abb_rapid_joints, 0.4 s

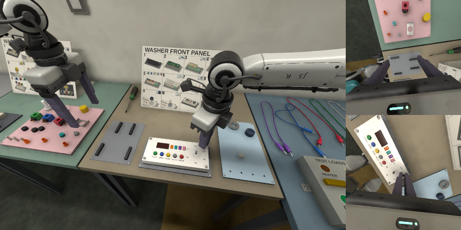R joints 104 29 -102 108 -80 81 -153, 410 -90 65, 0 0 -100, 77 -64 0, 7. L joints 126 53 -120 98 -69 87 -57, 462 306 148, 0 0 -100, 99 -10 0, 101. Torso joints 279. Base. Camera 152 4 451, 71 3 -70, 4 -100 0
T_ROB_R: MoveAbsJ [103.8,29.1,-102.2,108.1,-80.3,81.3,-153.1], vmax, fine, tool0;
T_ROB_R: g_MoveTo 7.4;
T_ROB_L: MoveAbsJ [126.4,53.2,-120.2,98.4,-69.5,87.3,-57.0], vmax, fine, tool0;
T_ROB_L: g_MoveTo 100.9;
Set_torso [279.1];
Set_base [0.0,0.0,0.0];

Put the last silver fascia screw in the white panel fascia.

T_ROB_R: MoveAbsJ [103.6,29.4,-102.4,108.3,-80.7,81.0,-153.0], vmax, fine, tool0;
T_ROB_R: g_MoveTo 0.4;
